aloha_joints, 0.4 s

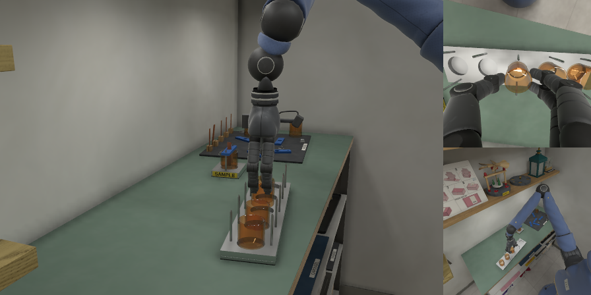R joints -21 130 13 129 -56 20 98, 553 -453 94, -1 0 -100, 66 75 -1, 45, tips 0 -34 176, 15 33 178, -15 33 177. Torso joints 530. Base. Camera 1081 323 415, -46 -85 -25, -88 47 0
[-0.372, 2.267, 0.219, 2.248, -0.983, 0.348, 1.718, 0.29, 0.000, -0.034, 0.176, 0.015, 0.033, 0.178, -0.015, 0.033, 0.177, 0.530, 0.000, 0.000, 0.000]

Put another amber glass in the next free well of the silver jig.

[-0.397, 2.262, 0.217, 2.249, -0.972, 0.324, 1.719, 0.19, 0.000, -0.024, 0.173, 0.015, 0.024, 0.176, -0.015, 0.025, 0.176, 0.530, 0.000, 0.000, 0.000]
